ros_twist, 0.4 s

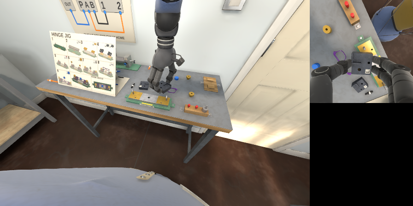R 520 144 105, 0 -1 -100, -91 42 0, 49, tips 0 -35 176, 15 37 178, -15 37 178. Base. Camera 128 28 426, 61 25 -75, 38 -93 0

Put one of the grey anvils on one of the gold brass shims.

twist: {linear: {x: -0.076, y: 0.221, z: -0.001}, angular: {x: 0.00, y: 0.02, z: 0.88}}
gripper: {position: 0.035}
thumb: {thumb_x: 0.000, thumb_y: 0.000, thumb_z: 0.000}
index: {index_x: 0.000, index_y: 0.000, index_z: 0.000}
middle: {middle_x: 0.000, middle_y: 0.000, middle_z: 0.000}
cmd_vel: {linear: {x: 0.000, y: 0.000}, angular: {z: 0.000}}
